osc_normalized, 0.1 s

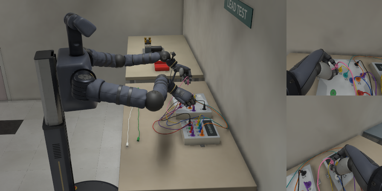R 655 -77 169, 56 31 -77, 50 -86 1, 1, tips 15 35 124, 16 58 126, 7 44 67, -10 42 59, -21 41 53. L 723 217 165, 8 -63 -77, -99 -14 1, 2, tips 14 -35 124, 16 -59 126, 7 -44 66, -10 -41 59, -21 -41 54. Base. Camera 86 -1652 1008, 16 89 -43, 98 -19 -2

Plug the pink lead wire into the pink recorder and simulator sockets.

[0.022, -0.009, -0.018, -0.002, -0.007, -0.206, 1.00, 0.000, 0.007, 0.001, 0.000, -0.007, -0.005, 0.000, -0.005, -0.012, 0.000, 0.006, -0.007, 0.000, 0.000, -0.007, 0.037, 0.001, -0.023, -0.002, 0.000, 0.032, 1.00, 0.000, 0.000, 0.000, 0.000, 0.000, 0.000, 0.000, 0.000, 0.000, 0.000, 0.000, 0.000, 0.000, 0.000, 0.000, 0.000, 0.000, 0.000]
